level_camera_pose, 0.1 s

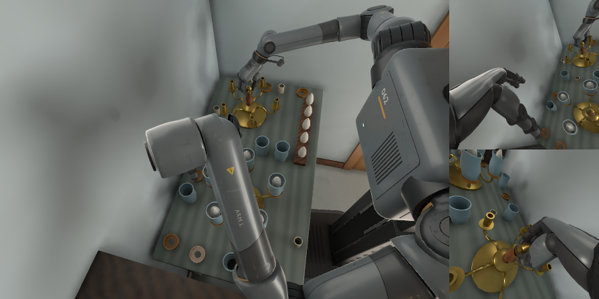R 38 839 808, 1 100 1, -89 1 -45, 18, tips 15 30 124, 25 66 125, 6 62 124, -13 40 59. L -142 494 284, 0 100 1, 55 1 -83, 96, tips 17 13 122, 29 -106 123, 6 -107 125, -13 -40 67. Base. Camera 1018, -7 86 51, 100 8 0
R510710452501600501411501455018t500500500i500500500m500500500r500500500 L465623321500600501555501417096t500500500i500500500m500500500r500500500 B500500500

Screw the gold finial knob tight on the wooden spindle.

R510710452501600501401501488003t503517495i499489497m500492497r500500499
